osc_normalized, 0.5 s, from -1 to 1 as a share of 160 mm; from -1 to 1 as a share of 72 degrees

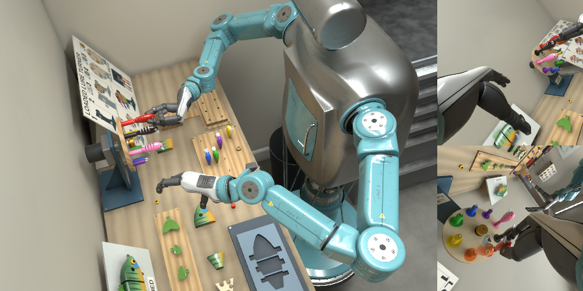R 559 -118 256, 99 1 12, 0 100 -2, 7, tips 15 31 125, 16 61 126, 7 43 74. L 535 186 264, 45 -25 -86, -74 43 -51, 96, tips 15 12 123, 21 -106 124, 4 -106 125. Base. Camera 550 783 1182, -13 -61 -78, -95 29 -8

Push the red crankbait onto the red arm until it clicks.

[0.028, -0.003, 0.031, 0.037, 0.071, 0.000, 1.00, 0.025, 0.183, -0.089, 0.036, -0.171, -0.096, 0.000, 0.000, -0.018, 0.000, 0.000, 0.000, 0.000, 0.000, 0.000, -1.00, 0.000, 0.000, 0.000, 0.000, 0.000, 0.000, 0.000, 0.000, 0.000, 0.000, 0.000, 0.000]
